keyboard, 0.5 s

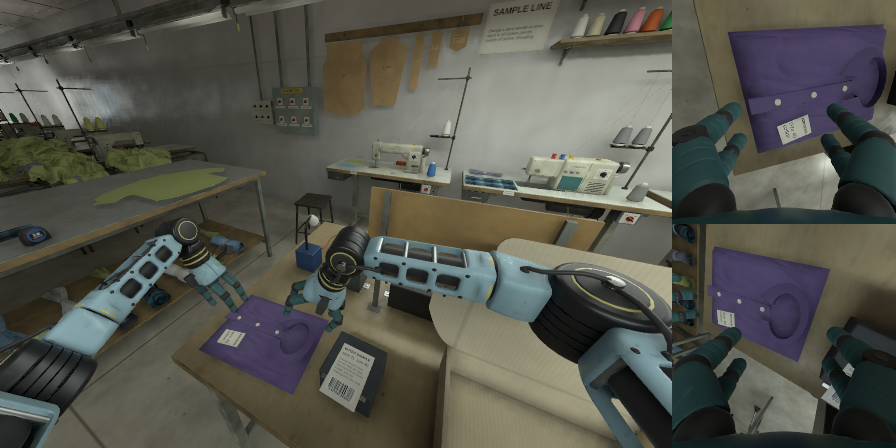R -58 424 356, -37 91 19, 92 39 -10, 84, tips 19 -50 131, 19 50 131, -19 50 131, -19 -50 131. L -298 477 444, 32 95 -3, 83 -30 -46, 83, tips 19 50 131, 19 -50 131, -19 -50 131, -19 50 131. Base. Camera 580, 0 48 88, 100 0 0

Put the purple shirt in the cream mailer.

R> a21 f54 w8 k7 e9 l2 L> a4 f15 w6 k5 q4 j1
